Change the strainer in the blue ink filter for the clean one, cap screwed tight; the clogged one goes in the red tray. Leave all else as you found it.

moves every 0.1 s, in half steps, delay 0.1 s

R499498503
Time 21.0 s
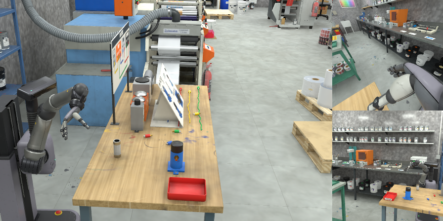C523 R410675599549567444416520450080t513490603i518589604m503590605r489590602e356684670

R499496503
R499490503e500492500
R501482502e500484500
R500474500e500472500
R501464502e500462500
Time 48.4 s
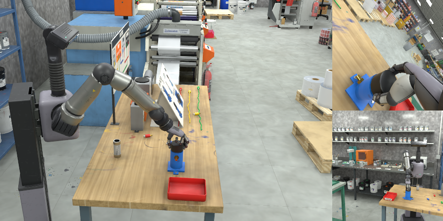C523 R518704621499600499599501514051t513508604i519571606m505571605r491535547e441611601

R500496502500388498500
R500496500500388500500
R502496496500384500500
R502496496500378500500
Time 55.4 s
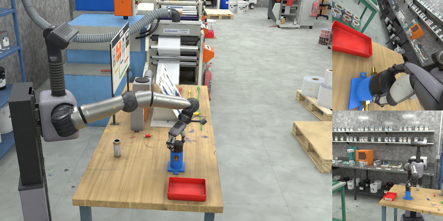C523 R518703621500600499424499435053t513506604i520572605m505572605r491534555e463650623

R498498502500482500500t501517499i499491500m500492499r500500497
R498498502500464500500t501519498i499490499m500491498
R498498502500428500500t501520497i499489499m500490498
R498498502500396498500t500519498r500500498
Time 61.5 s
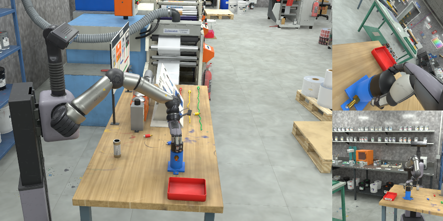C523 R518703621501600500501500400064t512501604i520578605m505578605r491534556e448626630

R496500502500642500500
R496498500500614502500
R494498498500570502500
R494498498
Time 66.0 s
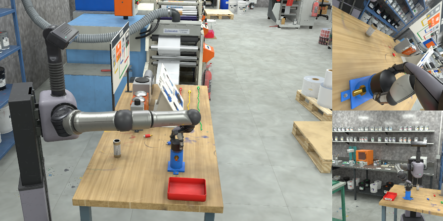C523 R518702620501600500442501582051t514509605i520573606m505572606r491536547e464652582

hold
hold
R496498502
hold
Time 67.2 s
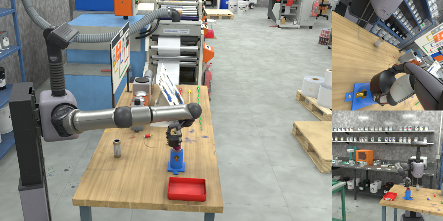C523 R513694615500600499436501577051t512507605i520571606m505571606r491537547e461648576

R436494436500552500500
R436494436500550500500
R440500438500550500500
R444512442502550500500
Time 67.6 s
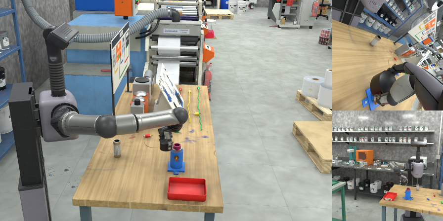C523 R503693604500600499461501592051t511507605i520570606m505571606r491537547e447648555

R454540454502550502500
R468572468502552502500
R480600480500550502500
R488616488500552500500
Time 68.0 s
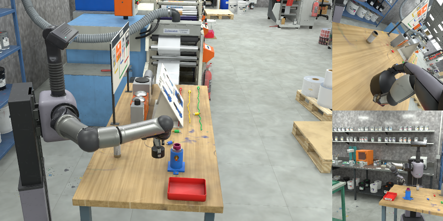C523 R495698595500600499489501599051t511507605i520570606m505571606r491537547e434655543

R490618490500548500500
R490614492500544500500t503520497
R492598492500534498500
R494578496500522498500
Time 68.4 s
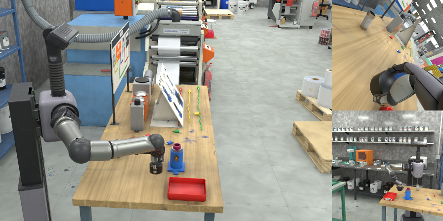C523 R494717593499600499516501599051t511507605i520570606m505571606r491537547e427664538

R496550500
R498526500
hold
hold
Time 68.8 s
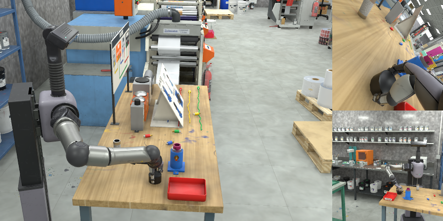C523 R493728592500600500526501597051t513507604i520571606m505571606r491537547e425666537

hold
Rt501515499i499492499m500493499
Rt500505500i500497500m500498500
Rt500499500i500501500m500501500
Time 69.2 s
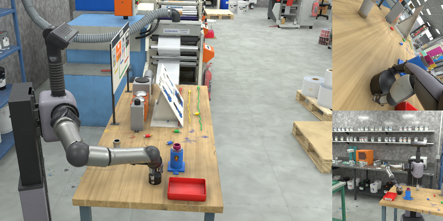C523 R493728592500600500526500597051t513507604i520571606m505571606r491537547e425666537

Rt500498500i500502500m500502500
Rt500497500i500503500m500503500
Rt500496500i500504500m500504500
Rt500489500i500512500m500511500r500499503
Rt500489500i500509500m500511500r500498505
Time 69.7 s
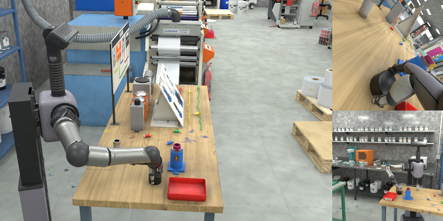C523 R493728592500600500526500597060t513503604i520575606m505575606r491537547e425666537

Ri500507500r500498505
Rt500498500r500498505
Rr500499504
R500498502
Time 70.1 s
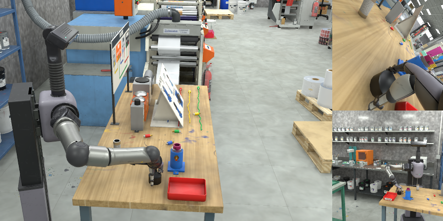C523 R493728592500600500526500597079t513493604i520585606m505585606r491534553e425666537

hold
R500496502
R498492502
R498464504498500498500
R500434506500496494500
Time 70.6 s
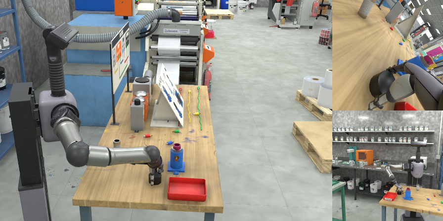C523 R493727592500600499526501597078t513493604i520585606m505585606r491534555e426666537

R502414510500490482500
R502412514500482470500
R504418518500478462500
R504422520500476458500
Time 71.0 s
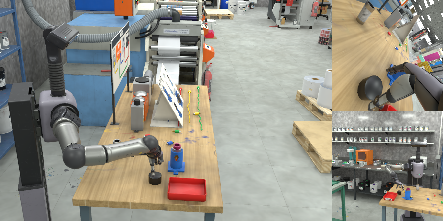C523 R494715594511599500520498598079t513493604i520585606m505585606r491534555e423667536

R506426520500474456500
R506428520500474456500
R506430522502474456500
R508432526502474456500
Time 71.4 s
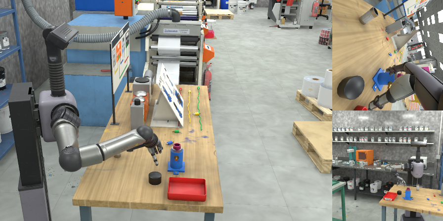C523 R496702597535594503505495600079t513493604i520585606m505585606r491534555e419670535

R518448540502474456500
R530464556500474454500
R540480570500474456500
R546490580500474456500
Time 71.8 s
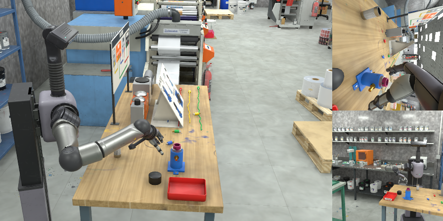C523 R500694603556582510489495599079t513493604i520585606m505585606r491534555e419670535

R548494584502474456500
R548496580502476456500
R534496558502482468500
R518498534
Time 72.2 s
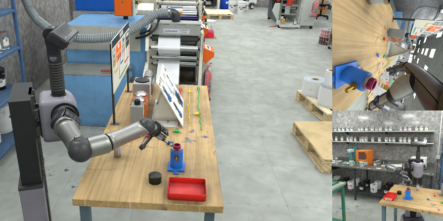C523 R508692616572567520474500596079t513493604i520585606m505585606r491534555e427662538

hold
hold
hold
hold
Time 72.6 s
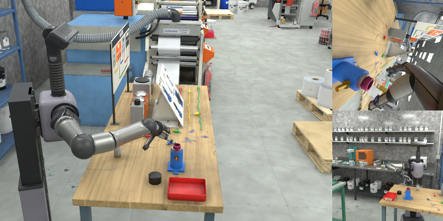C523 R510692619575563522471501596079t513493604i520585606m505585606r491534555e430659540

Ri499501500m500495499
Rt500498500i496502499m499478494
Rt500497499i494504498m499459478
Rt500496499i494504498m500460464
Rm501474464
hold
